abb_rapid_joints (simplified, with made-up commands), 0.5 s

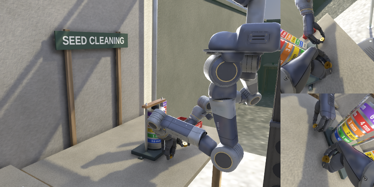R joints 83 43 -132 115 22 -47 14, 328 -84 38, 0 0 -100, 71 70 0, 21, tips 15 26 124, 22 62 126, 4 63 125, -13 54 122, -28 57 109. L joints 31 -4 -33 103 35 -94 -78, 330 76 38, 0 0 -100, -8 100 0, 21, tips 15 -28 124, 21 -63 126, 4 -65 125, -13 -57 122, -28 -59 109. Torso joints 610. Base. Camera -139 1008 561, 55 -81 -21, -83 -56 0
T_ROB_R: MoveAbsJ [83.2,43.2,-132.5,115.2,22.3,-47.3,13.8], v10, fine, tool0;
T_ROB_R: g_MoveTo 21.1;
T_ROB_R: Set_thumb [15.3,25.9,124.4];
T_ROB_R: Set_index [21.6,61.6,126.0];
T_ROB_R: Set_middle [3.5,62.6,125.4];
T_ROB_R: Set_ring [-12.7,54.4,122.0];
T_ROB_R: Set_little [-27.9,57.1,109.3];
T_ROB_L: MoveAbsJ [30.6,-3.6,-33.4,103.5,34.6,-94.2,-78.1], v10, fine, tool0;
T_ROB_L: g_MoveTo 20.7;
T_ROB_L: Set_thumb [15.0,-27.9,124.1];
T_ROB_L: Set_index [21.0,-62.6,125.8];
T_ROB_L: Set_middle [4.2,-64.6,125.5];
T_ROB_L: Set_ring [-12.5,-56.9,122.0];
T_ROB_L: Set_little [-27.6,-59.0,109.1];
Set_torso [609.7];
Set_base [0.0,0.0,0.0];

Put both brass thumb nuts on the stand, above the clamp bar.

T_ROB_R: MoveAbsJ [72.5,45.0,-109.9,127.6,35.0,-67.6,13.5], v300, fine, tool0;
T_ROB_R: g_MoveTo 5.8;
T_ROB_R: Set_thumb [16.2,44.1,119.4];
T_ROB_R: Set_index [20.8,49.5,122.0];
T_ROB_R: Set_middle [4.5,56.6,123.4];
T_ROB_R: Set_ring [-12.7,54.3,122.1];
T_ROB_R: Set_little [-27.8,57.9,109.3];
T_ROB_L: MoveAbsJ [26.0,13.3,-34.3,113.7,46.0,-107.7,-55.6], v300, fine, tool0;
T_ROB_L: g_MoveTo 5.7;
T_ROB_L: Set_thumb [16.9,-44.8,119.5];
T_ROB_L: Set_index [20.3,-50.9,122.0];
T_ROB_L: Set_middle [4.6,-58.7,123.5];
T_ROB_L: Set_ring [-12.6,-57.8,122.1];
T_ROB_L: Set_little [-27.5,-58.9,109.1];
Set_base [-0.1,-0.2,0.0];
